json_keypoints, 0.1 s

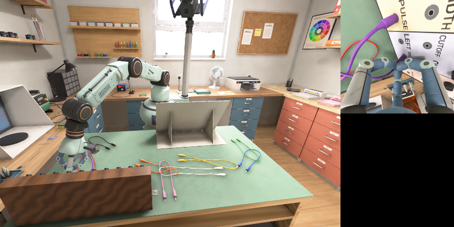R 612 -401 895, 13 -24 -96, 67 -69 27, 1, tips 0 -9 133, 5 3 130, -8 6 133. Base. Camera 1141 -75 1339, -92 12 -38, 13 99 1
{"arm": {"points": [596.3, -372.4, 1010.4, 605.3, -394.1, 892.3, 619.6, -408.6, 897.9], "thumb": [0.0, -8.9, 132.9], "index": [5.2, 3.4, 129.8], "middle": [-8.3, 6.4, 133.3]}, "base": [0.0, 0.0, 0.000]}

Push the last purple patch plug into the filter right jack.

{"arm": {"points": [602.5, -372.8, 1004.4, 608.7, -391.4, 885.0, 629.0, -412.2, 893.2], "thumb": [0.0, 10.1, 116.9], "index": [-12.8, -7.6, 110.8], "middle": [15.7, -8.6, 108.4]}}
